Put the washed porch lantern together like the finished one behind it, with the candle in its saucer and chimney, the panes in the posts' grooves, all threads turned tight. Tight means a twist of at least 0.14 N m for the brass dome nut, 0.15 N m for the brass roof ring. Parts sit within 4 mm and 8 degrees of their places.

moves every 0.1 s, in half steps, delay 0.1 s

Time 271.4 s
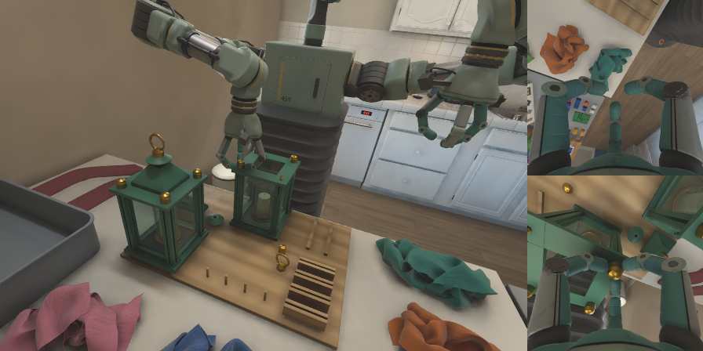C530 R492580397500600500403500523024t500480633i518510633m483510632e433503432 L596542371500600500443500582029t500523633i519489633m480489633e656501405

R500498503500376500500
R499498504500376500500
R499498504500376500500
R499498504501374499500
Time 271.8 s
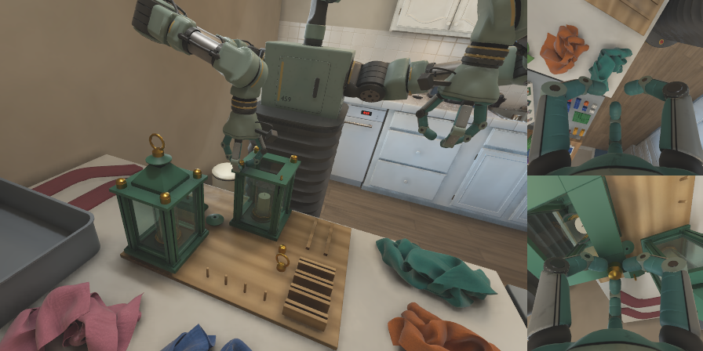C530 R492580397500600500415500448024t500480633i518510633m483510632e434500432 L596542371500600500443500582029t500523633i519489633m480489633e656501405

R499498501500374500500
R499496501500376500500
R499496501500376500500t500505500i496498500m503498500
R499498504501376499500i496497500m504498500
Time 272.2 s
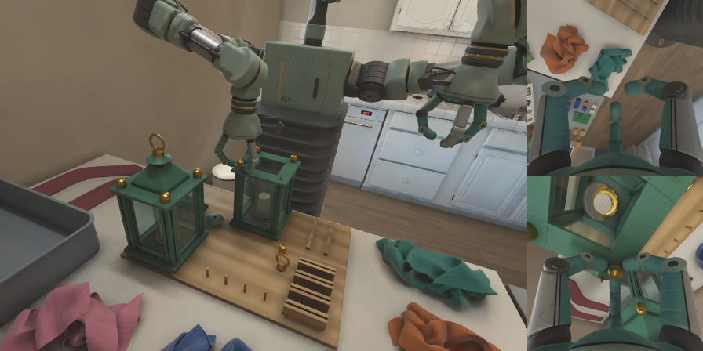C530 R492580397500600500467500405024t500480633i518510633m483510632e435498432 L596542371500600500443500582029t500523633i519489633m480489633e656501405

R499498504500382500500t500505500i496497500m504498500
R499498504500418500500t500499500i500500499m504497500
R499498501500466500500t500501498i497499498m502499498
R499498501500534500500t500503497i494497496m505498496
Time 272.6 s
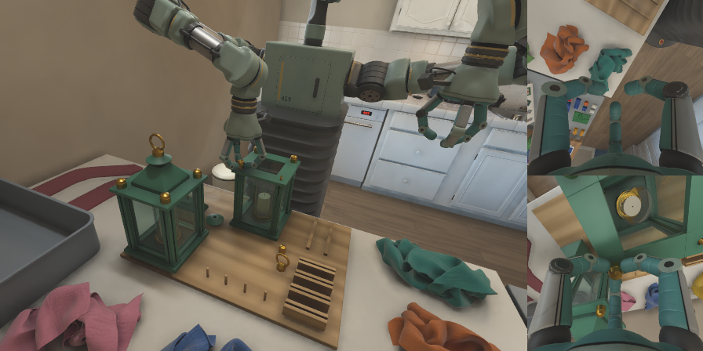C530 R492580397500600500539500408018t500483633i515509633m485508633e436496432 L596542371500600500443500582029t500523633i519489633m480489633e656501405

R500498503500590500500i495497497
R500496503500622500500i495497497
R500496503500632500500i494497496m505497497
R500496503499634501500t500504498i493497496
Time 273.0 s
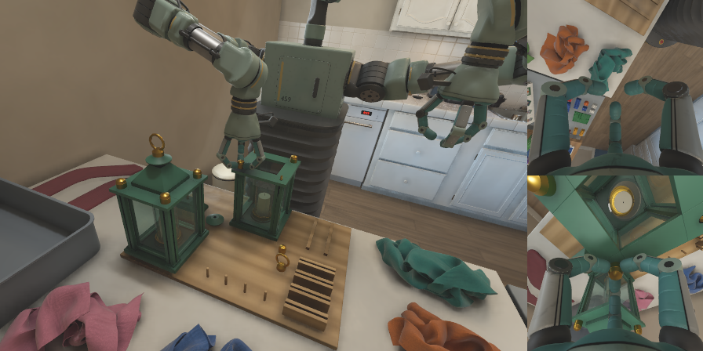C530 R492580397500600501487501401016t500484632i514508632m486508632e435498432 L596542371500600500443500582029t500523633i519489633m480489633e656501405

R500496503499634501500i492497495m506496496
R500496503499634501500t500505498m507496496
R497496503499634499500t500505497
R497496503497634500500i492496495
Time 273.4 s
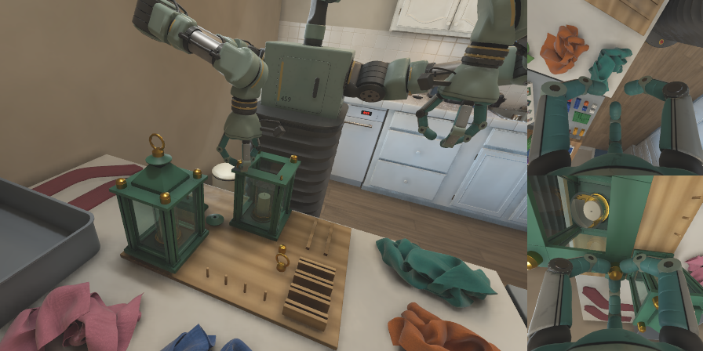C530 R492580397500600501417500444015t500485632i514508632m486507632e434501431 L596542371500600500443500582029t500523633i519489633m480489633e656501405

R497496503499634501500e496512499
R499496501500634500500
R499496501500634500500
R497496503500634500500
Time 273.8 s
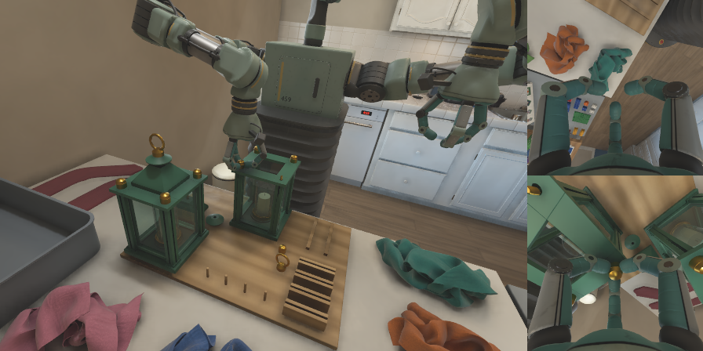C530 R492580397500600500401500513015t500484632i514508632m486507632e433503431 L596543371500600500443500582029t500523633i519489633m480489633e656501405

R497498503499634501500
R497498503499634501500
R499496504499634501500
R497496503500634500500
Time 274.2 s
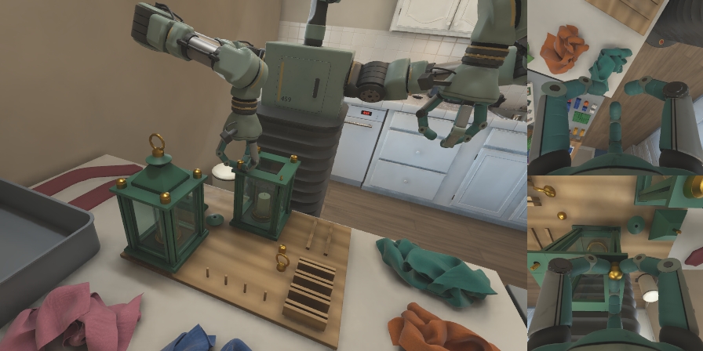C530 R492580397500600500444500583015t500484632i514508632m486507632e432506431 L596542371500600500443500582029t500523633i519489633m480489633e655501405

R497496503500634500500
R499498504500634500500
R499498504499634501500
R499498504499634501500
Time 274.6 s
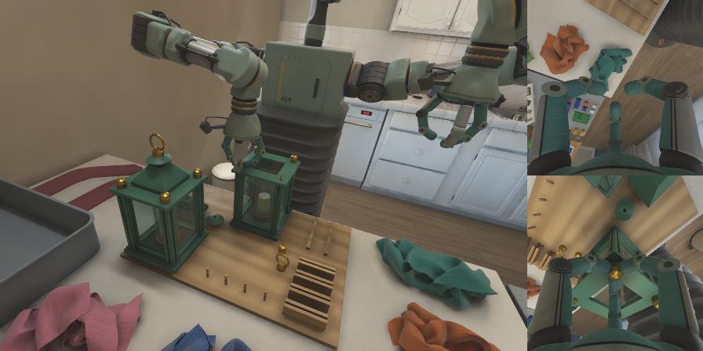C530 R492580397500600501524499597015t500484632i514508632m486507632e431511431 L596543371500600500443500582029t500523633i519489633m480489633e655501405

R499496504500634500500
R499498504500634500500
R499498504500634500500e501524496
R499496504499634501500
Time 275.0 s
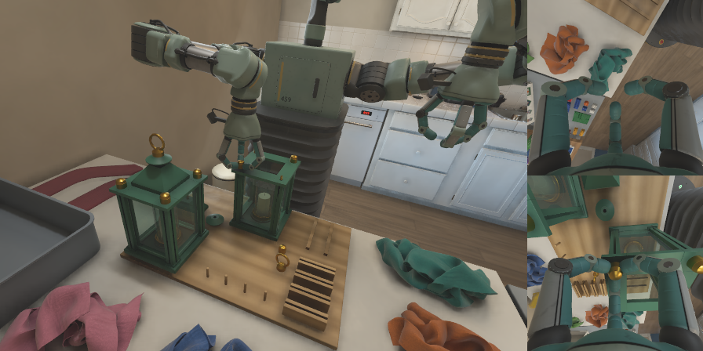C530 R492580397500600500593500538015t500484632i514508632m486507632e430517430 L596543371500600500443500582029t500523633i519489633m480489633e656501405

R499496504499634501500
R499496504500632500500
R499498504500626500500
R500498503500588500500
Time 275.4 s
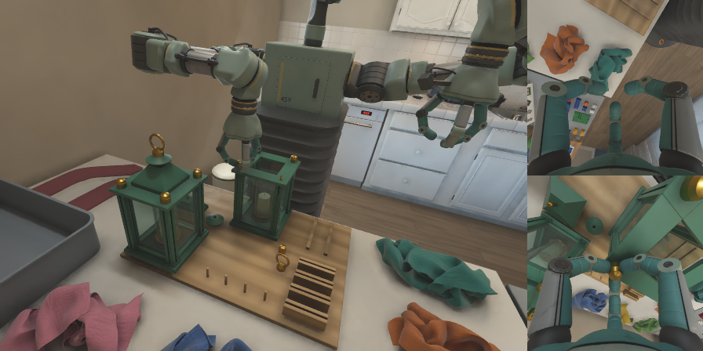C530 R492580397500600500594500466015t500484632i514508632m486507632e430520430 L596542371500600500443500582029t500523633i519489633m480489633e656501405

hold
hold
hold
hold
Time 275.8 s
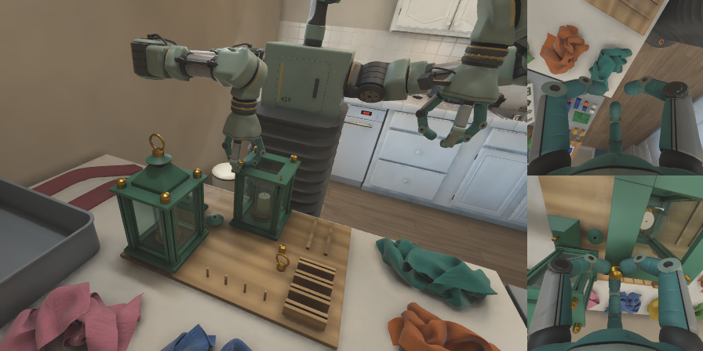C530 R492580397500600500574501433015t500484632i514508632m486507632e430523430 L596542371500600500443500582029t500523633i519489633m480489633e655501405

hold
R500496503499504499500t500503499i493498496m505497497
R500496503499506499500t500501500i498499499m502499499
R499496504500502500500t500499500i501500500m500501500
R499498504500490500500t500498500i502501500m498501500
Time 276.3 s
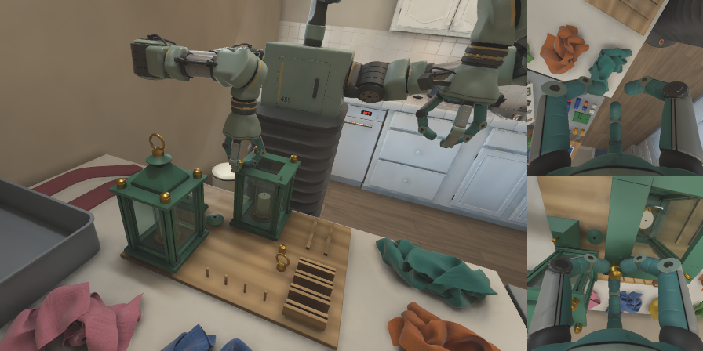C530 R492580397500600500573500432017t500484632i514508633m485507633e430524430 L596542371500600500443500582029t500523633i519489633m480489633e656501405

R500498503500452500500t500497500i503502500m497502500
R500498503500412500500t500497499
R499498504500386500500
R497498503500378500500t500499500m499501500
